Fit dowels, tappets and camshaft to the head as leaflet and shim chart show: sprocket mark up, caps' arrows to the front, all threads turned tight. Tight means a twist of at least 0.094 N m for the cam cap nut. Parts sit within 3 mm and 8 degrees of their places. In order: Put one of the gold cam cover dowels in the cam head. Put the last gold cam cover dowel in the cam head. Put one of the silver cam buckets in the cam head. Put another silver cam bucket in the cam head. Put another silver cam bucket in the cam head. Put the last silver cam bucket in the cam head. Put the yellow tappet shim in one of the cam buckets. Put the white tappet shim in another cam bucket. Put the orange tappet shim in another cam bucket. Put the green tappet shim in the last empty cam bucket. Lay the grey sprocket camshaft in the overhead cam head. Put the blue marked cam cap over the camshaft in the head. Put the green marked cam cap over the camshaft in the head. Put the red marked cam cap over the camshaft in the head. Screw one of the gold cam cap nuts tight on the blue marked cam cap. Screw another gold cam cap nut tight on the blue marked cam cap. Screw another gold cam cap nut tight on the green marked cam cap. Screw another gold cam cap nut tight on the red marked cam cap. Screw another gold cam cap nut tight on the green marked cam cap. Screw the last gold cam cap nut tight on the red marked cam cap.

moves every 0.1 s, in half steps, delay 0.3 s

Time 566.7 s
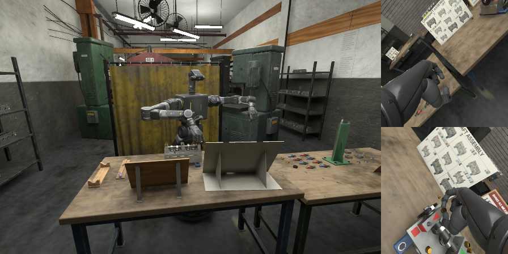C516 R517620547500600500553500415000t512535607i525556609m506544570r490542561l478541556e424569577 L640604643499600494513506599012t517472607i518434608m506457574r490460566l478461560e632565745

Rt505508496
R500500500t503499499i500502500
Rt502498499i499505500
Rt500498499i500505500
Rt495499500i504502500
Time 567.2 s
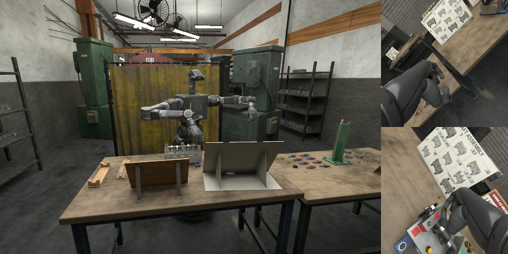C516 R517620547500600500553500415002t518534606i518558609m506544570r490542561l478541556e424569577 L640604643499600494513506599012t517472607i518434608m506457574r490460566l478461560e632565745

Rt490501500i508499500
Rt489502501i510496500
Rt492503500i506496500
Rt498505499i501494499
Rt504508498i496492497
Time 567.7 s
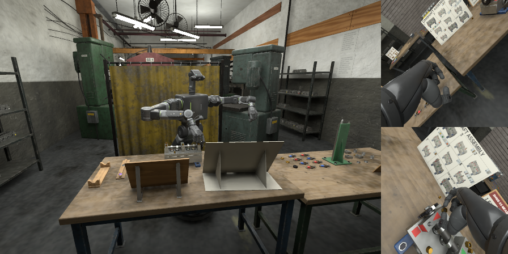C516 R517620548500600500553500415006t514532606i522562609m506544570r490542561l478541556e424569577 L640604643499600494513506599012t517472607i518434608m506457574r490460566l478461560e632565745

Rt507509498i495491497
Rt507506499
Rt507505498i496494497
Rt507505497
Rt507505496i495495495
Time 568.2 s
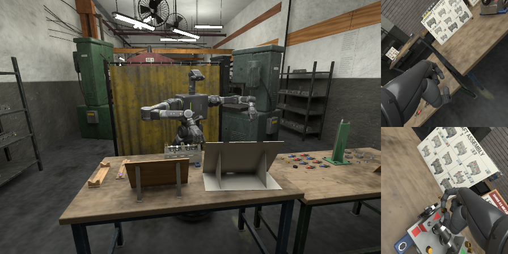C516 R517620547500600500553500415000t509537606i527555609m506544570r490542561l478541556e424569577 L640604643499600494513506599012t517472607i518434608m506457574r490460566l478461560e632565745

Rt508506496
Rt509506496i496494496
Ri497493496
Rt508507496
hold
